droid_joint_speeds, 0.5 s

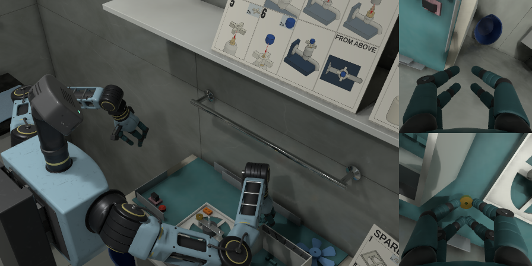R joints 50 43 -51 87 -122 95 94, 535 -269 51, 7 -3 -100, -47 88 -6, 18, tips 19 -16 131, 19 19 131, -19 6 131, -19 -6 130. L joints 76 69 -72 129 72 -87 -9, 446 234 179, 33 0 -94, -36 93 -13, 20, tips 18 18 131, 19 -18 131, -19 -17 131, -19 18 131. Torso joints 684. Camera -334 -983 1264, 53 60 -60, 72 -69 -5

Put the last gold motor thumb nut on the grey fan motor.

[0.09, 0.07, -0.15, 0.16, 0.11, 0.03, -1.01, 0.97, 0.000, 0.000, 0.000, 0.000, 0.000, 0.000, 0.000, 0.000, 0.000, 0.000, 0.000, 0.000, 0.00, 0.00, 0.00, 0.00, 0.00, 0.00, 0.00, 0.82, 0.000, 0.000, 0.000, 0.000, 0.000, 0.000, 0.000, 0.000, 0.000, 0.000, 0.000, 0.000, 0.000]
